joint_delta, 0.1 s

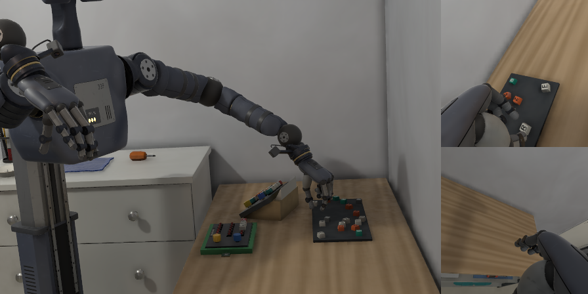R joints 36 100 -15 117 -87 72 -155, 436 -428 442, 0 0 -100, 100 0 0, 96, tips 15 -12 123, 21 106 124, 4 106 125, -13 107 122, -28 104 102. L joints 14 74 -38 86 82 -30 -9, 488 491 71, -2 -2 -100, -98 18 2, 11, tips 15 -28 124, 15 -65 125, 7 -44 74, -10 -40 66, -21 -39 59. Torso joints 793. Base. Camera 1296 -1282 675, -53 83 -21, 85 52 -7

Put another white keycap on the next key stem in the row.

R500499499499500500499500 L579422525347635398212499t500499500i499500500m500500499r499500500l501500500 B500500500
